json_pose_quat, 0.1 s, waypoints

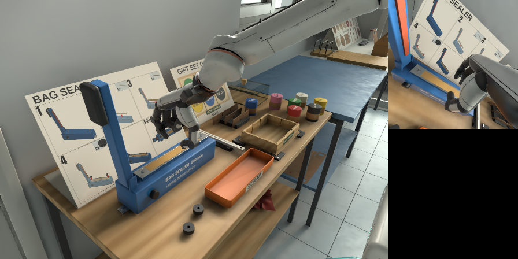R 684 229 809, 0 0 -100, 100 0 0, 29, tips 22 31 158, 23 101 156, 8 62 105, -14 57 94, -30 55 85. Camera 230 710 1222, 55 -68 -49, -77 -63 2
{"arm": {"position": [0.684, 0.229, 0.809], "rotation": [0.002, -0.707, -0.708, -0.001], "gripper": 0.029, "thumb": [0.022, 0.031, 0.158], "index": [0.023, 0.101, 0.156], "middle": [0.008, 0.062, 0.105], "ring": [-0.014, 0.057, 0.094], "little": [-0.030, 0.055, 0.085]}}

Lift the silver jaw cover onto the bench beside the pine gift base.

{"arm": {"position": [0.685, 0.228, 0.801], "rotation": [0.004, -0.707, -0.707, -0.002], "gripper": 0.028, "thumb": [0.023, 0.032, 0.155], "index": [0.023, 0.100, 0.156], "middle": [0.009, 0.062, 0.106], "little": [-0.030, 0.055, 0.084]}}
